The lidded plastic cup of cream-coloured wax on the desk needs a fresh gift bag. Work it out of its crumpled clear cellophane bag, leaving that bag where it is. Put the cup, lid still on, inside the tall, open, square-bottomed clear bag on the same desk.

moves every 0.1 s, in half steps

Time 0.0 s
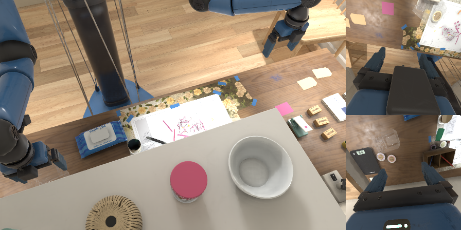C562 R418674296500600500593500536094e394640368 L599675412500600500407500464094e527640438

hold
R500506500 L500506500
R500520500e500518500 L500520500e500518500
R500534502e500536500 L498534500e500536500
R500540500e500544500 L498542500e500544500
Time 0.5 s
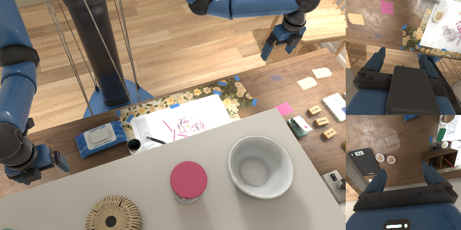C562 R418680296500600500593500536094e394644368 L599680412500600500407500464094e527644438

R500538498e500542498 L500538500e500542500
R500528500e500532498 L500526500e502532500
L500510500
hold
hold
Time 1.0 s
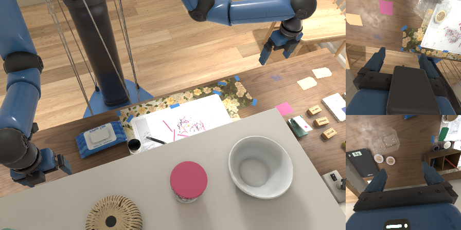C562 R418685296500600500593500536094e394650368 L599685412500600500407500464094e527650438

L500500502
hold
L498502498498498500460
L485514492490486503460
L473524489481476504460
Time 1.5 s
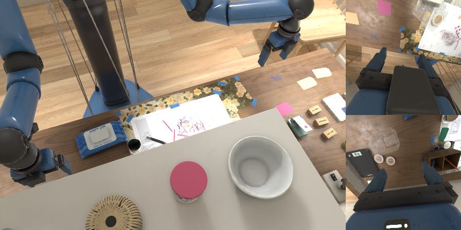C562 R418685296500600500593500536094e394650368 L597687411499600495410497457081e526651439

L469526489478472504460
L469526489477472506460
L469526487477472506464
L469526487477472506500
L471526487477474506500
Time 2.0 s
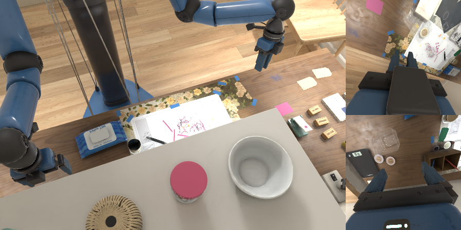C562 R418685296500600500593500536094e394650368 L588695408498596473425481437024e516657445

L471526487478474504500
L471526487478472504500
L471526487477472506500
L471524487477472506500
L471526489477472506500
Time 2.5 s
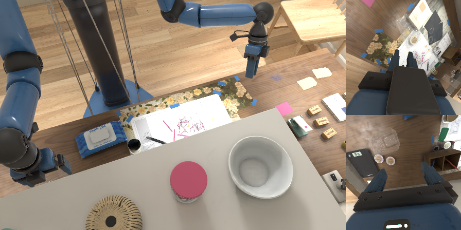C562 R418685296500600500593500536094e394650368 L580702404504588453445463425024e503663450

L473526489478472504500
L473526487478472504500
L473524487477472506500
L473524489477474506500
L473524489478474504500
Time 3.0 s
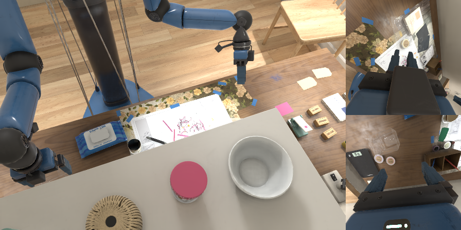C562 R418685296500600500593500536094e394650368 L573709400515577438467444424024e488666454

L473524489478472504500
L473524489477472506500
L473524489477472506500
L473524491479472504500
L475524491479474504500
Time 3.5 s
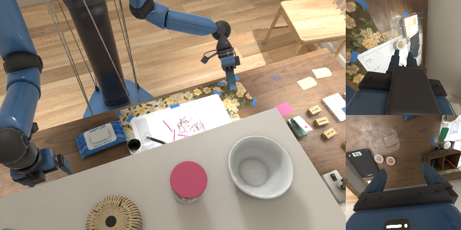C562 R418685296500600500593500536094e394650368 L565716397530564429490428431024e473666457

L479520492481476504500
L488512497488486503500
hold
hold
L498504498500502498500
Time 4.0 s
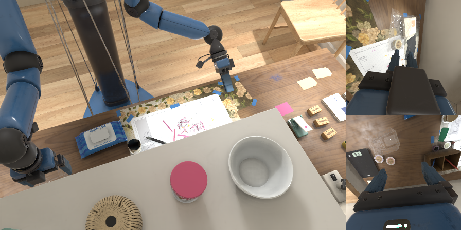C562 R418685296500600500593500536094e394650368 L563718397535559427497423436024e468666459

L493530487494508495500
L488558479488514495500
L484560480482506502500
L481552486477496512500
L477548492476490516500
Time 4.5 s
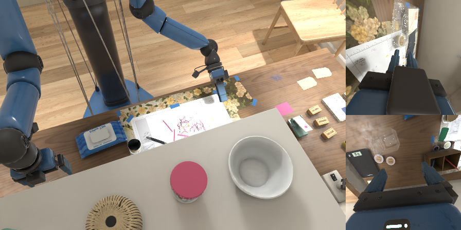C562 R418685296500600500593500536094e394650368 L560731392531549418496415448024e473666457

L475546493476486518500
L475546491478486518500
L481544490480486514500
L491538487487482509500
L497534486496480504500
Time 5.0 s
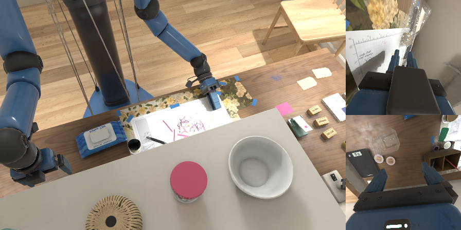C562 R418685296500600500593500536094e394650368 L555745389539537416515407466024e478666456

L501522490500488500500
L500508498502496500500
L500500500
hold
hold
L500500500
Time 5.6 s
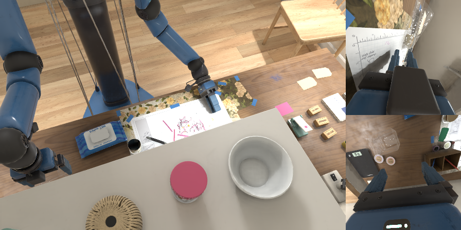C562 R418685296500600500593500536094e394650368 L555747388542538417517407466024e479666456

L502500498500498500500
L505506492498492500500
L509512487500486500500
L512510483500484498500
L512506481500482498500
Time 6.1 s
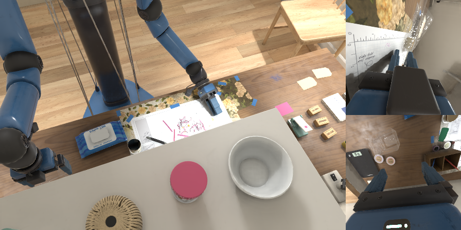C562 R418685296500600500593500536094e394650368 L556748386548538421519407468024e481666455

L514504481500482500500
L516502482500482502500
L516498482500482500500
L512500485500484500500
L507502491500488500500
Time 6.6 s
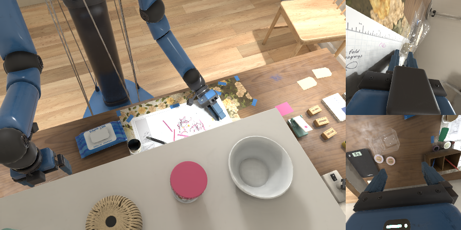C562 R418685296500600500593500536094e394650368 L561749380562538431525407472024e483666452

L504500496
hold
hold
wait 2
L500500500500500500476
hold
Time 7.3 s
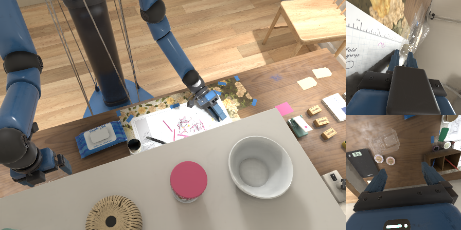C562 R418685296500600500593500536094e394650368 L561749380563537432525407472024e484666452

hold
hold
hold
hold
hold
hold
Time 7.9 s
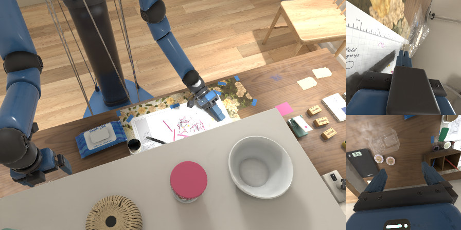C562 R418685296500600500593500536094e394650368 L561749380563537432525407472002e484666452

R502500500500502498500 L500492496504504500500
R504498502500504496500 L501484494508508501500
R502498504502504496500 L501480494510508501500
R502498504502504498500 L503480494512508501500
R504498502502506498500 L503480494512510501500
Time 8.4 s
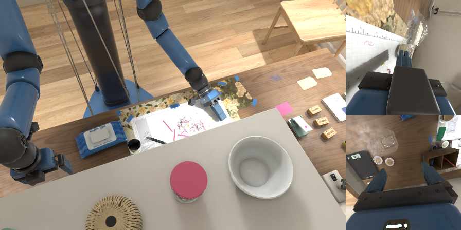C562 R419685296503600501595497532094e394650368 L562745378558544432524410462002e480666455

R504498502502506496500 L505480494510510499500
R504500502500504496500 L504484496510508499500
R504500502500504496500 L502484496510508501500
R504498502502504496500 L502482496510508501500
R502498502502504498500 L503482494510508501500
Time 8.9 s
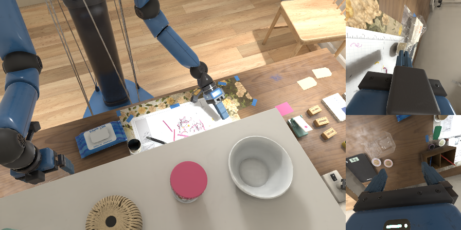C562 R420684297506600503596493528094e394650368 L563740377553551432520415452002e478666456

R502498502500504498500 L503484494510508501500
R506498505503506494500 L503478492514510499500
R508498505503508492500 L505466490520516500500
R510498505503510492500 L505462490524520500500
R509498507505512492500 L505464490524522498500
